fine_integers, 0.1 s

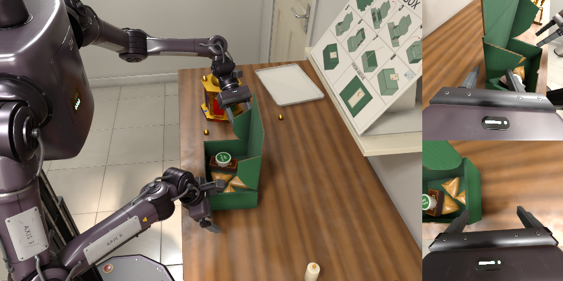R 421 -39 939, 44 20 -88, 2 -98 -21, 110. L 548 262 1017, 27 -76 -59, -94 -33 0, 61. Base. Camera 393 -677 1796, 3 74 -67, 100 -7 -4
42052,-3909,93877,-28578,430,-6575,11000,54793,26204,101715,19690,-13916,9959,6106,0,0,0

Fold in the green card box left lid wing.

41975,-3986,93321,-28784,332,-6485,11000,55297,25045,101665,19505,-14112,9711,5993,1,-4,0
